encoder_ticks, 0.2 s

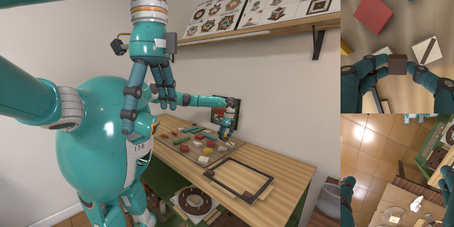R joints 122 84 -71 112 127 -108 -29, 327 -250 451, 0 0 -100, 0 100 0, 126, tips 0 -75 146, 12 74 147, -12 74 147. L joints 33 71 -19 83 -108 96 60, 424 513 85, -5 2 -100, 64 77 -1, 25, tips 0 22 145, 12 -21 146, -12 -20 147. Torso joints 483. Base. Camera 472 -506 534, -38 88 -28, 92 39 0
3437,3007,1235,3319,3497,816,1722,126,0,-75,146,12,74,147,-12,74,147,2423,2850,1832,2998,819,3144,2729,25,0,22,145,12,-21,146,-12,-20,147,483,0,0,2048

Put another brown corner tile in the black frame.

3437,3008,1235,3319,3497,816,1721,126,0,-75,146,12,74,147,-12,74,147,2490,2818,1763,3011,811,3165,2545,10,0,12,142,12,-13,144,-12,-11,144,483,0,0,2048
